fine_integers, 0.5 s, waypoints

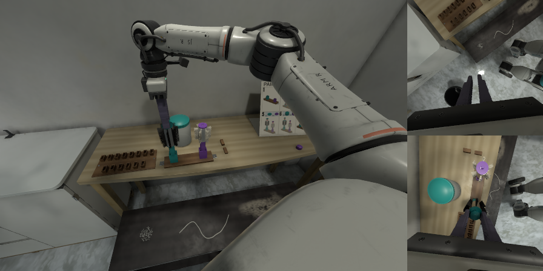R 568 -185 232, 0 0 -100, -91 41 0, 36. L 441 268 268, 6 -8 -100, -81 -59 0, 15. Base. Head -35 40. Camera 139 -49 525, 62 -44 -64, -58 -81 0
56794,-18523,23158,-17009,26390,-20,3574,44117,26841,26757,27575,-14068,1393,1546,0,0,0,-6187,6990

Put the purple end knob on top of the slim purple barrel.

53403,-25251,24971,-18704,25311,-106,3874,44116,26842,26754,27566,-14162,1350,1546,-1,4,2,-6190,6991
